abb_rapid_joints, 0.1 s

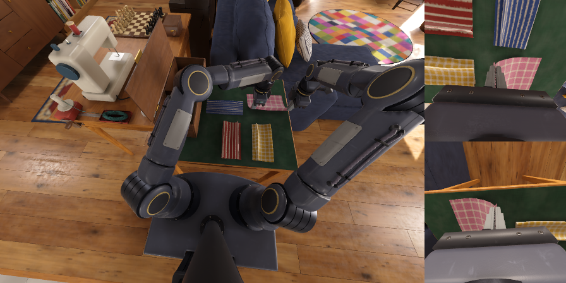R joints 9 36 -4 82 -20 55 -95, 539 -340 76, 7 0 -100, -100 -3 -7, 2. L joints -28 72 27 51 -45 77 -32, 532 -160 77, 6 0 -100, 100 3 6, 2. Torso joints 402. Base. Head 6 64. Camera 35 4 654, 43 4 -90, 10 -99 0
T_ROB_R: MoveAbsJ [9.4,35.5,-4.2,82.4,-19.7,55.1,-94.7], vmax, fine, tool0;
T_ROB_R: g_MoveTo 1.7;
T_ROB_L: MoveAbsJ [-28.3,72.2,27.0,50.6,-45.1,76.7,-31.6], vmax, fine, tool0;
T_ROB_L: g_MoveTo 1.7;
Set_torso [402.3];
Set_base [0.0,0.0,0.0];
Set_head [5.8,64.3];

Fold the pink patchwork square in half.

T_ROB_R: MoveAbsJ [8.3,31.3,-3.7,82.8,-19.7,57.4,-94.5], vmax, fine, tool0;
T_ROB_R: g_MoveTo 2.8;
T_ROB_L: MoveAbsJ [-29.6,68.6,27.0,51.3,-44.9,78.5,-31.3], vmax, fine, tool0;
T_ROB_L: g_MoveTo 3.0;
Set_base [0.1,0.0,0.0];
